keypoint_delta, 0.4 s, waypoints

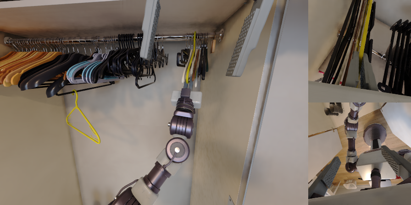R 46 -20 167, -20 98 2, 96 20 -20, 104. L 153 14 531, 26 -73 63, -93 0 38, 6. Camera 1527, 0 23 97, 100 0 0

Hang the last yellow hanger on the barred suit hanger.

R500500500500500500501500500 L519513544490468458478467463
